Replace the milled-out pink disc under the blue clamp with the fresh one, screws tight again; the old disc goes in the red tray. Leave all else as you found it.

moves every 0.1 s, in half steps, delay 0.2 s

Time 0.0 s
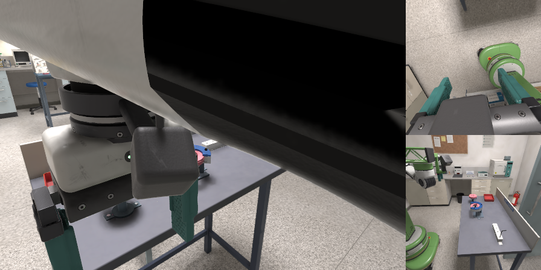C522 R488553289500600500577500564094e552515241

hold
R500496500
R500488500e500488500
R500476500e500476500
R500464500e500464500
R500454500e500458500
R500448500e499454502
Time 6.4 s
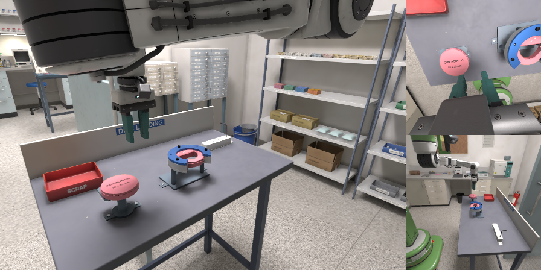C522 R462568400500600499573500568032e469504321

R559520610502498501500e472516612
R567516608
R574510605502498501500
R577506603500498500500
R580504599500498500500e503512620
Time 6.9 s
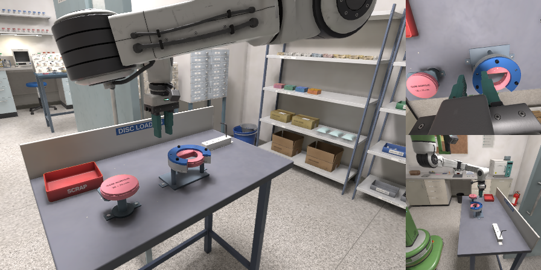C522 R477575429500600500572500570032e463510351

R580504599500498500500e510506620
R580502599502498501500e518506618
R581502600502498501500e528510617
R581504600e537510615
R580504599500498500500e545506613
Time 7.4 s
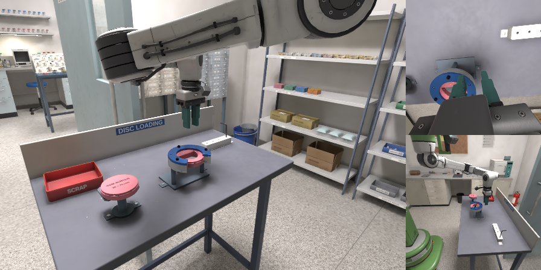C522 R496576453500600500570500571032e465512377

R580504599e552502610
R581504597503498499500e559502605
R580502599503498499500e567498603
R580502599e575494599
R578502598e583494594
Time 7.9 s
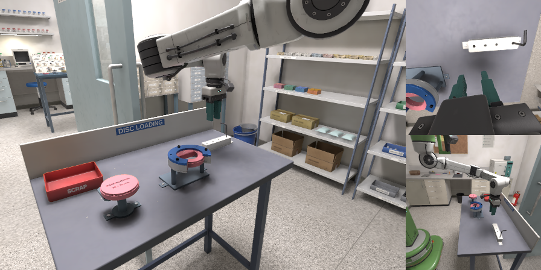C522 R520577482500600500569500572032e482513413

R572502592e585494583
R558502574e574492567
R541502551
R519500526
R506498509
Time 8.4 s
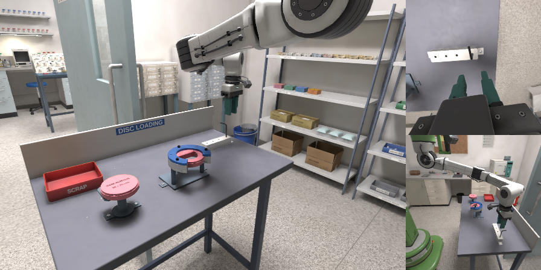C522 R538578505500600499569500573032e502512433

R499498502500498500500
hold
hold
R483516494
R469534490
